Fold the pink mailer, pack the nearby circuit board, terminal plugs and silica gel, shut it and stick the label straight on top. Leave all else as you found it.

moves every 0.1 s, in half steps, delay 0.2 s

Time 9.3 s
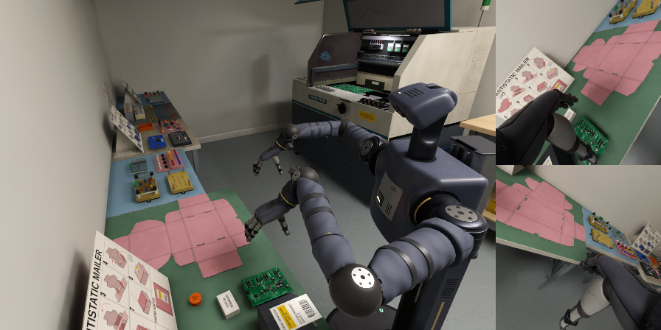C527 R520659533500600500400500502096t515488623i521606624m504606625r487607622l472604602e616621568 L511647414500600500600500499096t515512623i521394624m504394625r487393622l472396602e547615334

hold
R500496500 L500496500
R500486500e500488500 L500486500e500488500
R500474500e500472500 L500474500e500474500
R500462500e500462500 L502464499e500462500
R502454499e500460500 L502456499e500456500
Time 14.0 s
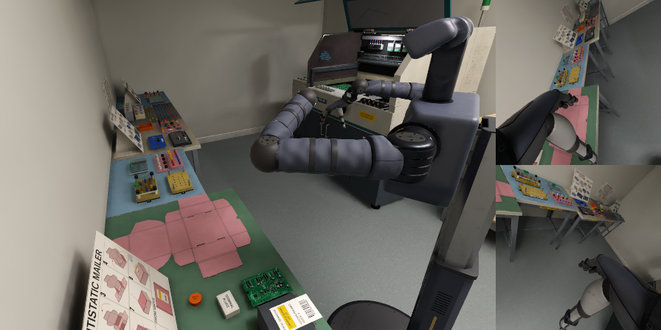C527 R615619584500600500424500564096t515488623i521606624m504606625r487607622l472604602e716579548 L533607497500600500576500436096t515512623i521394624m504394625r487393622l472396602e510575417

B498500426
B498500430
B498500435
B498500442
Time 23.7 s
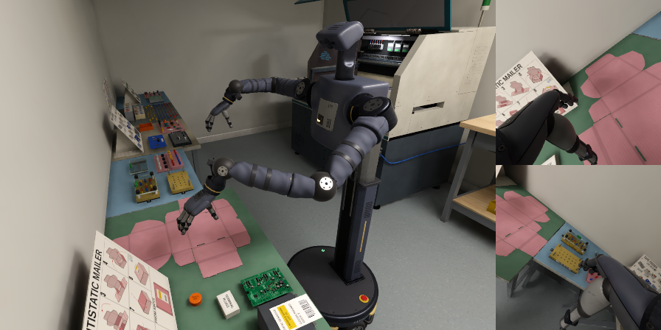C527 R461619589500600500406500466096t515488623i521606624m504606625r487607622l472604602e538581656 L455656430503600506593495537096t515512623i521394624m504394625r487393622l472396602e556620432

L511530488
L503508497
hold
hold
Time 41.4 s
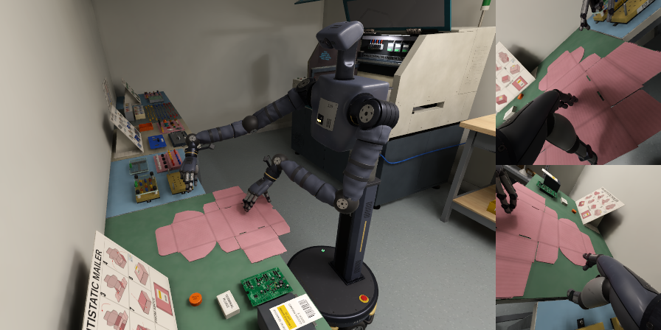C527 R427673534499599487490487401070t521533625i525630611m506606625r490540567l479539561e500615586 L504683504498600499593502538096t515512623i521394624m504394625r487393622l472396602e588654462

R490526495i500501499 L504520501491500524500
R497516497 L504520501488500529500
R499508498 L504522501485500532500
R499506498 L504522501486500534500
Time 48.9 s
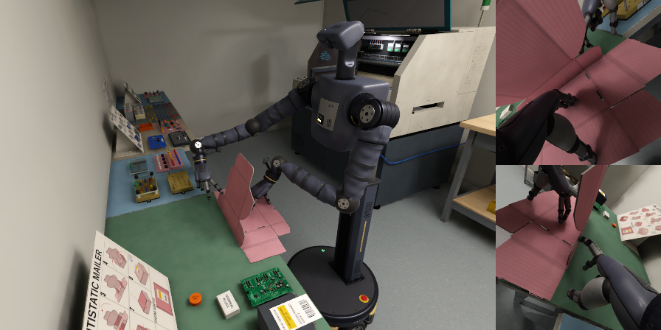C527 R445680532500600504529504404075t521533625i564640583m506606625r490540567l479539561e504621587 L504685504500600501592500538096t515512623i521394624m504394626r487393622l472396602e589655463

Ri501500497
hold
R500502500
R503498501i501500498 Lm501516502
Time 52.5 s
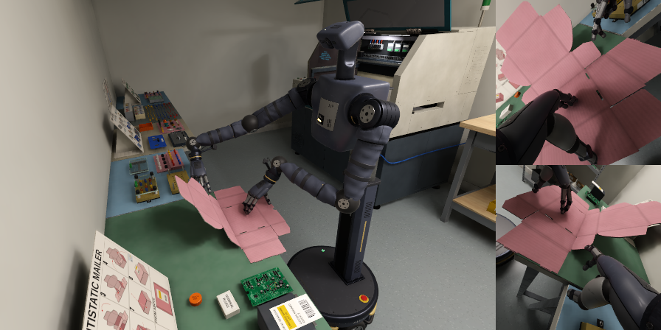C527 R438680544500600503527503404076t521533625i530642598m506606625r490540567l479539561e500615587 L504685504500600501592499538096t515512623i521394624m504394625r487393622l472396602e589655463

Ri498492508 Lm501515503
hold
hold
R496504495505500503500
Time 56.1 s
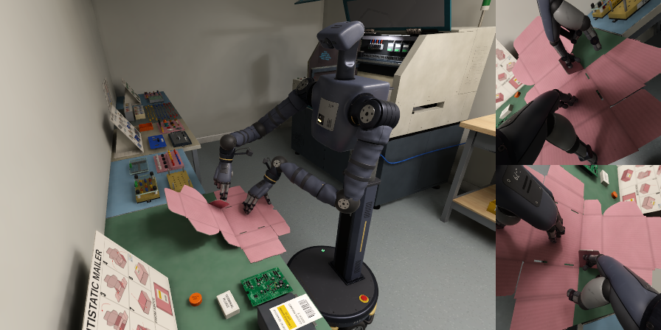C527 R469669524489593535487534407068t521533625i522626614m506606625r490540567l479539561e510627599 L505685504500600501592499538096t515512623i521394624m504393625r487393622l472396602e589655463

R468504552492476496500
R462488546492478496500
R463468535495476497500
R470450512504474501500
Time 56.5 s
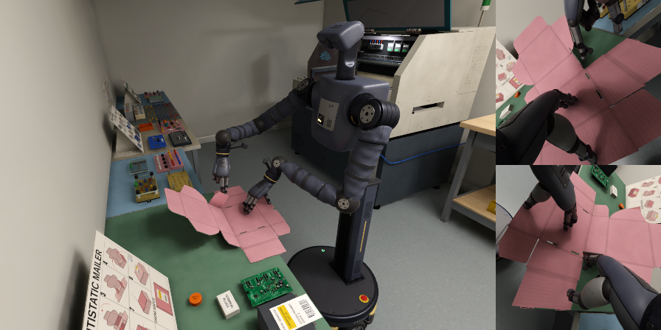C527 R464668535485595529506530405068t521533625i522626614m506606625r490540567l479539561e511624608 L505685504500600501592499538096t515512623i521394624m504393625r487393622l472396602e589655463

R483440487511472503500
R499452456511468503500
R515472436508466504500
R524488425505468503500
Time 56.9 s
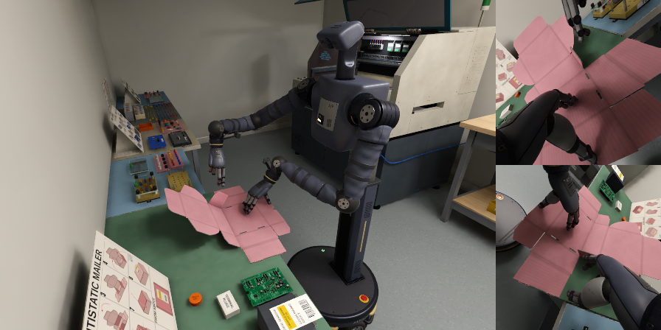C527 R460657533477593529526534410068t521533625i522626614m506606625r490540567l479539561e505618603 L505685504500600501592500538096t515512623i521394624m504393625r487393622l472396602e589655463

R525496422503474501500
R521504434503486501500
R516510451
R508510472
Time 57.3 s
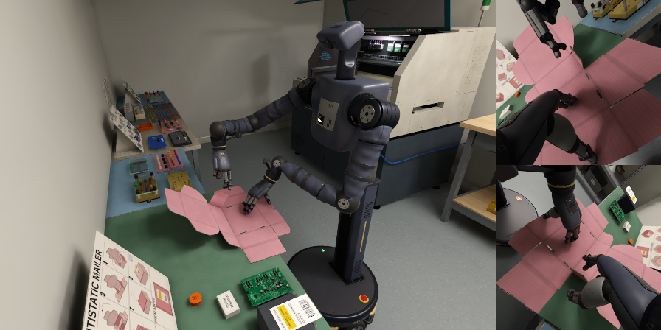C527 R466655517470592527542538417068t521533625i522626614m506606625r490540567l479539561e502617590 L505685504500600501592500538096t515512623i521394624m504394625r487393622l472396602e589655463

Lm501514502
hold
hold
Rt500501499 L509516501
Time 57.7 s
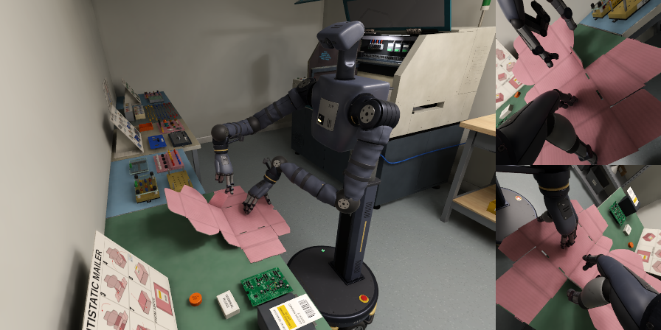C527 R467656513470591527541538417068t521533625i522626614m506606625r490540567l479539561e502618588 L505685504500600501592499538096t515512623i521394624m504393625r487393622l472396602e589655463

L511504501
Rt500501500 L512484498505504488500m501515503e491496492
L515464489503508491500e490492482
L516452465504516492500m499498500e499490458
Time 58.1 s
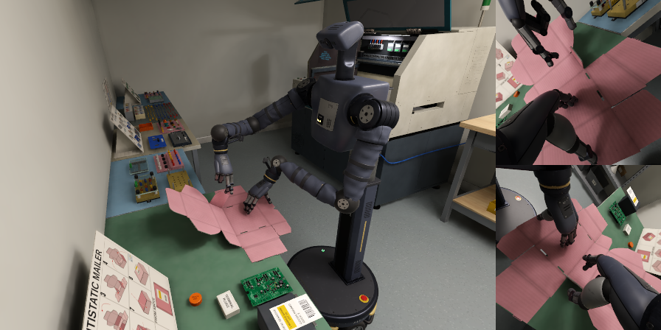C527 R467656513470592527541538417067t521534624i522626614m506606625r490540567l479539561e502618588 L506683504504600502593495537096t515512623i521394624m505404627r487393622l472396602e588655462

R499502498 L523456442503526495500m499489498
R494508494500498500500 L527464428501534496500m499488498
R486514490 L527466420501536496500
R479526488 L526468418501536496500
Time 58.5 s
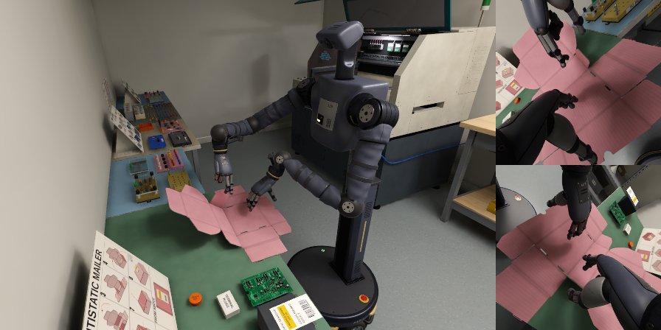C527 R466657513470592526542538417067t521534625i522626614m506606625r490540567l479539561e502618587 L511674493508600501598492519096t515512623i521394624m505397626r487393622l472396602e591652449

R479538486 L524472419501538496500
R489542485 L516478419500538494500m500499500
R500538481 L506486420498536494500
R506530479 L497492419498536494500
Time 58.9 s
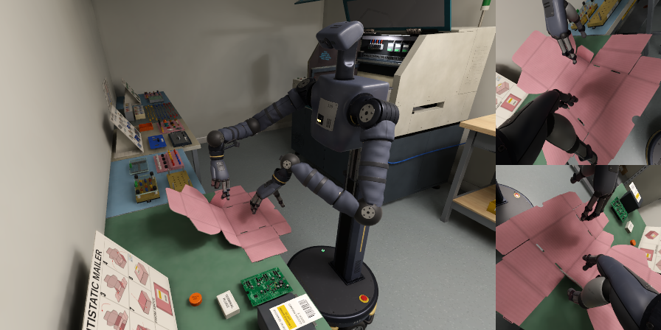C527 R462664510470592526542538418067t521534625i522626614m506606625r490540567l479539561e502619583 L516668475512599498599488491096t515512623i521394624m504394626r487393622l472396602e597644430

R508522479 L493496418498536492500
R506514487 L491496419498536492500
R504506494 L489496421496536493500
R501502497 L491496421496538495500
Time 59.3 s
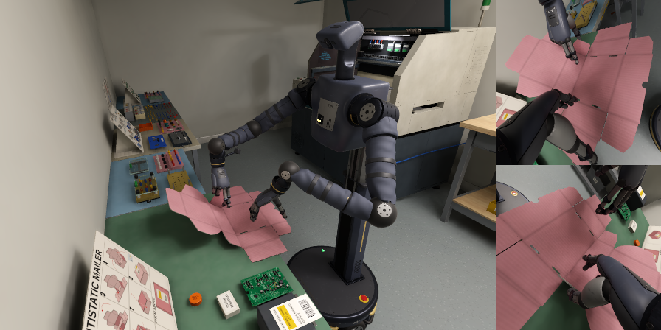C527 R463669506470592527542538418067t521534625i522626614m506606625r490540567l479539561e503621579 L515666456515599493592483465096t515512623i521394624m504394626r487393622l472396602e599633417

L491496421496538495500
L491496419496536493500
L491496419496536493500
L491498421496536495500
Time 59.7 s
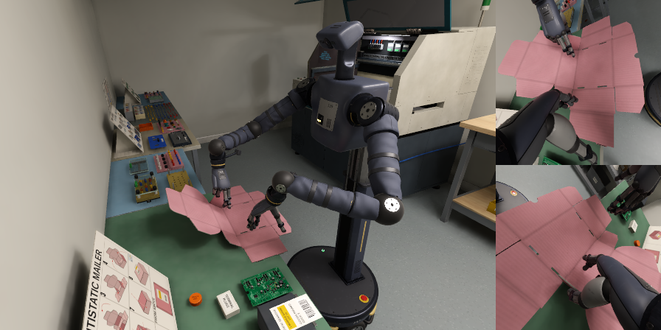C527 R464669506470592526542538418067t521534625i522626614m506606625r490540567l479539561e503621579 L513665438517597485578477441096t515512623i521394624m504394626r487393622l472396602e597625410

L493498427496534495500
L494498443496528495500
L494498462499518496500
L496498482499510498500
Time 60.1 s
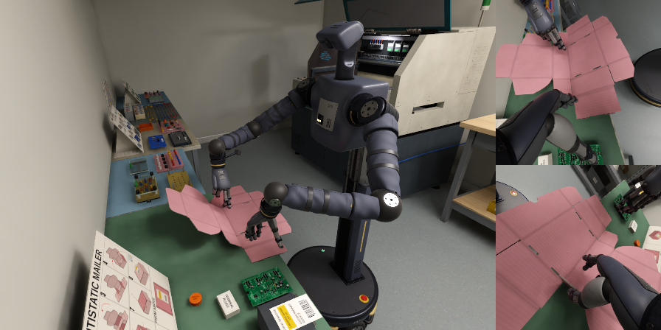C527 R464669506470592526542538418067t521534625i522626614m506606625r490540567l479539561e503621579 L511665423517596479560473425096t515512623i521394624m504394626r487393622l472396602e593620408

hold
hold
hold
hold
R502498499
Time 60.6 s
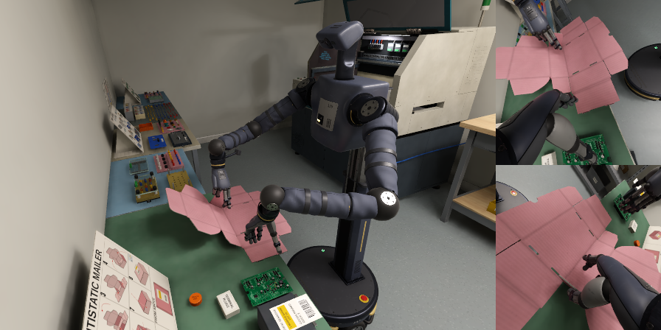C527 R464669506470592526542538418067t521534625i522626614m506606625r490540567l479539561e503621579 L511664420516596478556473422096t515512623i521394624m504394626r487393622l472396602e592619408

R503498501
L502500499
hold
hold
hold
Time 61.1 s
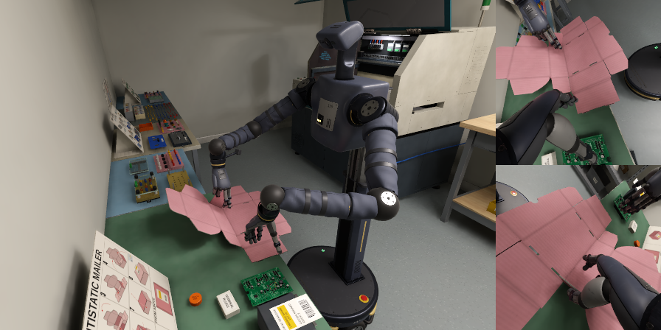C527 R464669506470592526542538418067t521534625i522626613m506606625r490540567l479539561e503621580 L511664420516596478556472422096t515512623i521394624m504394626r487393622l472396602e592619408

Rt501514496i499493504
Rt501515496i500493504
Rt502514495i501493504
Rt502513495i502493504
Ri504493503
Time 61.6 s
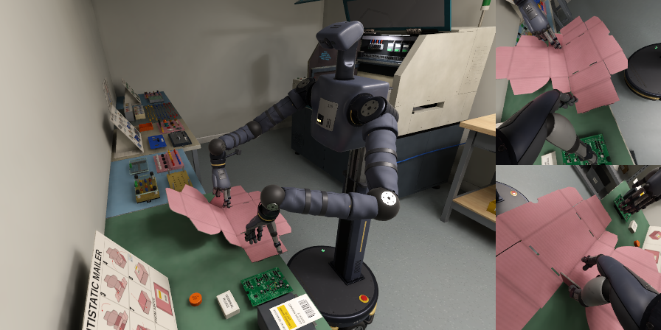C527 R464669506470592526542538418051t522546622i522617619m506606625r490540567l479539561e503621580 L511664420516596478556472422096t515512623i521394624m504394626r487393622l472396602e592619408

Rt501507497i504492503
Ri503492503
Ri501492502
Ri500492502
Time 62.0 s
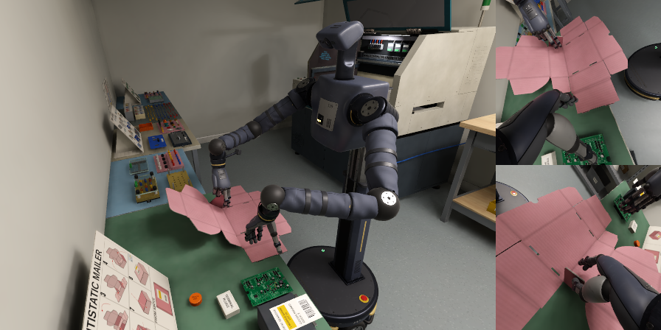C527 R464669506470592526542538418036t524556617i526607623m506606625r490540567l479539561e503621580 L511664420516596478556472422096t515512623i521394624m504394626r487393622l472396602e592619408

Rt500501499i500492502
Ri499492501
Ri499492501
R502500499i499492501
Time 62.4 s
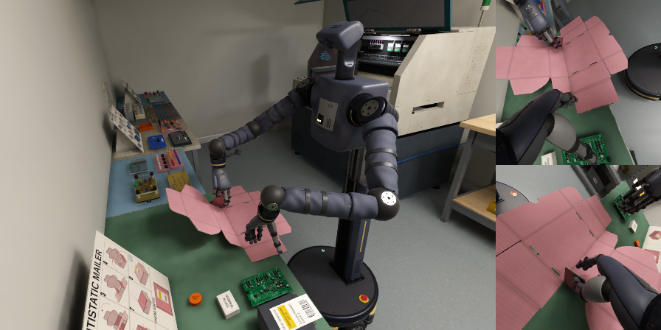C527 R464669506470592526542538418030t524557617i527597626m506606625r490540567l479539561e503621580 L511664420516596478556472422096t515512623i521394624m504394626r487393622l472396602e592619408

R507500502i499492501
R512502505i499492500
R518506509i499492500
R522508510i499492500
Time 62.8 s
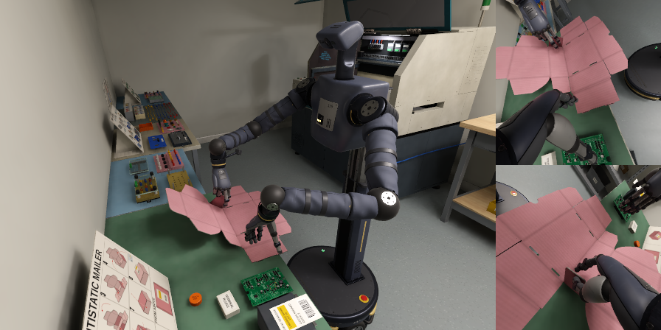C527 R465669506470592526542538418024t524557616i525586628m506606625r490540567l479539561e504622580 L511664420516596478556473422096t515512623i521394624m504394626r487393622l472396602e592619408

R525508511i499492499
R525510511i499492499
R524512509i499492499
R524516509i499492499
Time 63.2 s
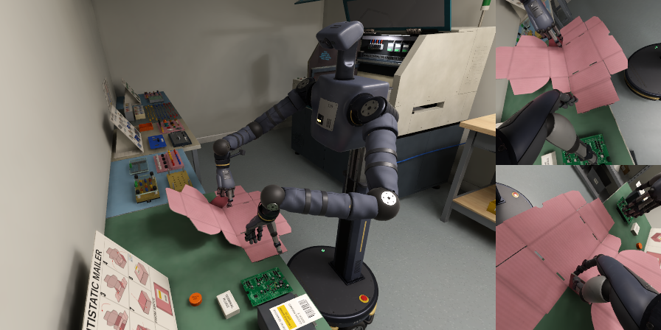C527 R470671508469592526542538417019t524557616i524576627m506606625r490540567l479539561e506624584 L511664420516596478556472422096t515512623i521394624m504394626r487393622l472396602e592619408

R521518508t498501499i499492498
R520520508i499492498
R517520507t500500501i499493498
R515522508t501500501i500493498
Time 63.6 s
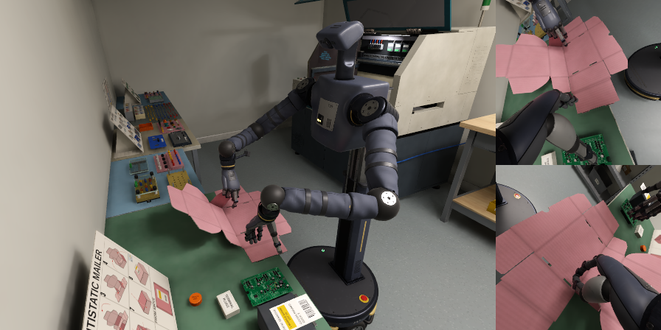C527 R475674510470592526542538417014t523557616i523567625m506606625r490540567l479539561e508627587 L511664420516596478556473422096t515512623i521394624m504394626r487393622l472396602e592620408

R513524506i500493498
R509524503i500493498
R507522502i499493498
R504522501
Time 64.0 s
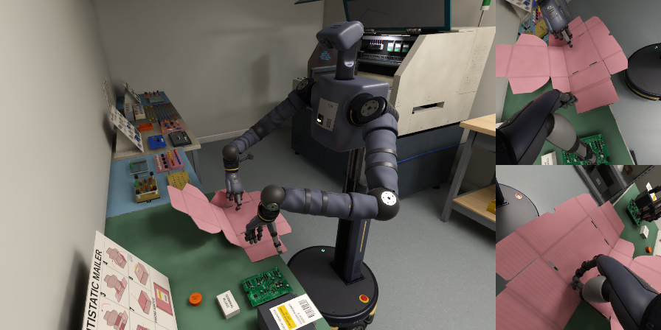C527 R478679511470592526542538417014t523556617i523564625m506606625r490540567l479539561e510629589 L511664420516596478556473422096t515512623i521394624m504394626r487393622l472396602e592620408

R501524504
R498524507i499493498
R496524508m501505501
hold
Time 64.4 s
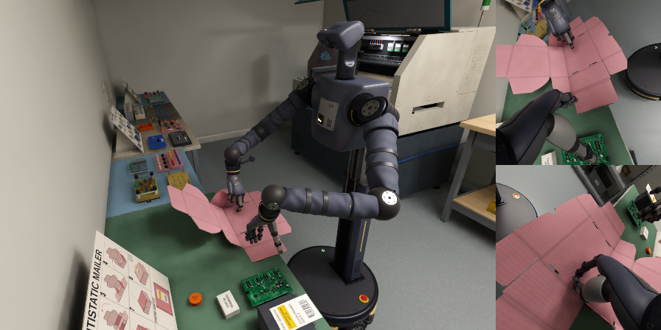C527 R479681510469592524542535416011t523556617i523564625m505601624r490540567l479539561e511630590 L512664420516596478556473422096t515512623i521394624m504394626r487393622l472396602e592619408

hold
Rm500503501
Lr500502500
Li501500500r500520501l501508504
Li502500500m501500500r501552487l503537506
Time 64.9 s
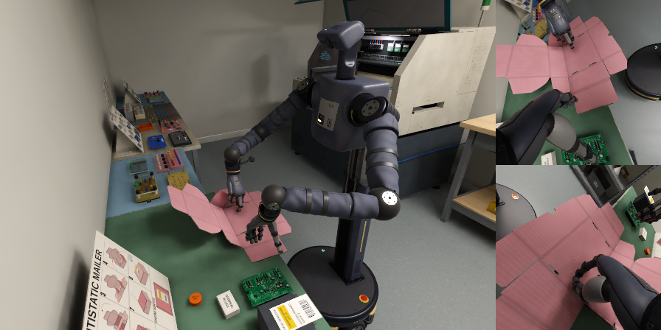C527 R479681510470593523543534416011t523556617i522564625m505600624r490540567l479539561e511630590 L512664420516596478556473422096t515512623i521394624m504394626r488394622l472396602e592620408

R497520509 Li502500500m502500500r502562457l507561486
Rm500502501 Li502500500r502542447l506553460
Lr502514461l505527456
Lr501501487l501504474
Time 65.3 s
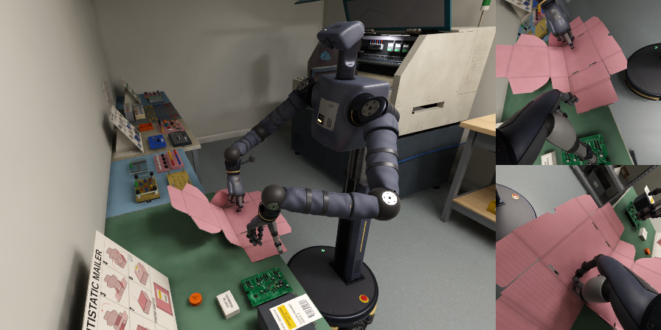C527 R479681510470593523543534416011t523556617i522564625m505599623r490540567l479539561e511630590 L511664420516596478556473422096t515512623i523394624m506394626r489459583l478457589e592620408

Lr500500498l500500491
Lt501495501i498493497r500499497l500499496
Rm501501501 Li499496498l500500497
Lt503482504i499496499
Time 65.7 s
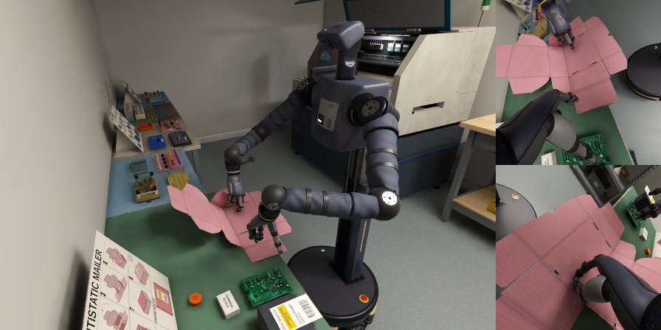C527 R479681510470593523543534416011t523556617i522564625m505599623r490540567l479539561e511630590 L511664420516596478556473422096t515511623i524393624m506394626r490460569l479461563e592620408

Lt502483503i501495498
Lt502483502
Lt502482501
Lt502483500i500497499
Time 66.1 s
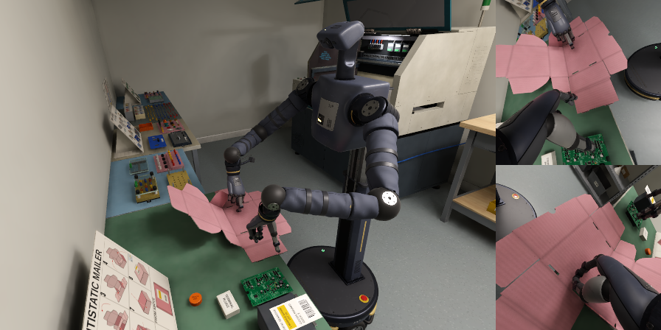C527 R479681510470593523543535416011t523556617i522564625m505599622r490540567l479539561e511630590 L511664420516596478556473422087t518492627i523386621m506394626r490459566l479461561e592620408

Rm500501501 Lt502484499i500497498
Lt501489499
Lt501493499
Lt500495499
